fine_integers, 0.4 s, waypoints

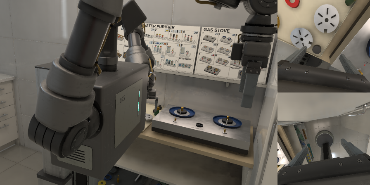R 450 -76 479, 0 0 -100, 0 -100 0, 110. L -6 599 120, 1 0 -100, 98 21 1, 110. Base. Camera 393 -643 631, -32 90 -30, 93 36 5
45032,-7647,47916,-31415,-7,11,11000,-606,59877,11981,19644,24427,63,11000,0,0,0

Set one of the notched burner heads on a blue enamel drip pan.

45016,-7616,47920,-31417,-7,-8,11000,-11090,57650,5725,19691,24467,-50,11000,17,-1,2
